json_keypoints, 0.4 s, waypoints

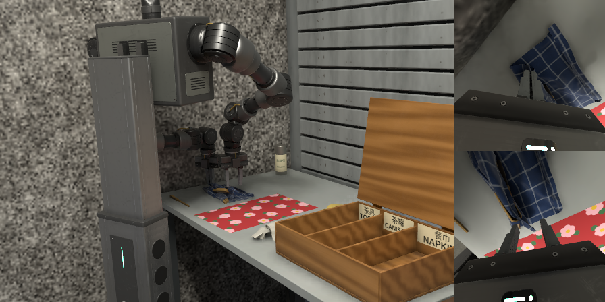R 413 -33 71, 2 4 -100, 80 -60 0, 44. L 481 138 38, 6 1 -100, 17 -99 0, 2. Base. Camera -1256 -1229 639, 79 58 -21, 58 -81 -6
{"right": {"points": [409.6, -37.0, 191.0, 387.0, -13.4, 71.2, 438.1, -51.7, 71.0]}, "left": {"points": [474.0, 137.0, 158.1, 483.0, 126.8, 38.4, 479.3, 148.6, 38.3]}, "base": [0.0, 0.0, 0.000]}

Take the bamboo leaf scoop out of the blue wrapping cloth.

{"right": {"points": [409.9, 1.8, 201.4, 380.5, 15.8, 81.6, 437.1, -13.7, 81.2]}, "left": {"points": [474.1, 137.4, 158.0, 482.9, 128.1, 38.3, 479.5, 147.9, 38.2]}, "base": [-0.1, 0.0, 0.000]}
